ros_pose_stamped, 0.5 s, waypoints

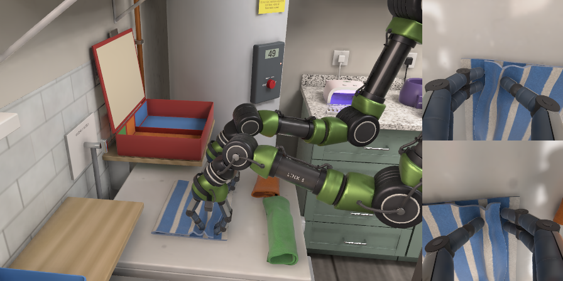R 588 -79 22, 0 0 -100, -100 1 0, 25, tips 0 -21 144, 12 20 145, -12 22 146. L 596 119 22, 0 0 -100, 100 0 0, 24, tips 0 20 144, 12 -21 145, -12 -21 145. Base. Camera 501 887 628, 11 -90 -42, -99 -13 1
right_pose: {position: {x: 0.5878, y: -0.0786, z: 0.0216}, orientation: {x: 0.705, y: -0.709, z: 0.000, w: 0.001}}
right_gripper: {position: 0.0248}
right_thumb: {thumb_x: 0.0000, thumb_y: -0.0206, thumb_z: 0.1438}
right_index: {index_x: 0.0115, index_y: 0.0203, index_z: 0.1450}
right_middle: {middle_x: -0.0115, middle_y: 0.0224, middle_z: 0.1456}
left_pose: {position: {x: 0.5963, y: 0.1188, z: 0.0219}, orientation: {x: 0.709, y: 0.706, z: 0.000, w: 0.002}}
left_gripper: {position: 0.0238}
left_thumb: {thumb_x: 0.0000, thumb_y: 0.0198, thumb_z: 0.1435}
left_index: {index_x: 0.0115, index_y: -0.0209, index_z: 0.1454}
left_middle: {middle_x: -0.0115, middle_y: -0.0212, middle_z: 0.1454}
base: {forward: 0.0000, left: 0.0000, turn_left: 0.000}

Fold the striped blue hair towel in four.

right_pose: {position: {x: 0.5885, y: -0.0785, z: 0.0290}, orientation: {x: 0.705, y: -0.709, z: 0.000, w: 0.001}}
right_gripper: {position: 0.0324}
right_thumb: {thumb_x: 0.0000, thumb_y: -0.0258, thumb_z: 0.1453}
right_index: {index_x: 0.0115, index_y: 0.0239, index_z: 0.1463}
right_middle: {middle_x: -0.0115, middle_y: 0.0254, middle_z: 0.1465}
left_pose: {position: {x: 0.5970, y: 0.1188, z: 0.0298}, orientation: {x: 0.709, y: 0.706, z: 0.000, w: 0.002}}
left_gripper: {position: 0.0316}
left_thumb: {thumb_x: 0.0000, thumb_y: 0.0250, thumb_z: 0.1456}
left_index: {index_x: 0.0115, index_y: -0.0244, index_z: 0.1463}
left_middle: {middle_x: -0.0115, middle_y: -0.0249, middle_z: 0.1463}
base: {forward: 0.0001, left: -0.0002, turn_left: 0.000}
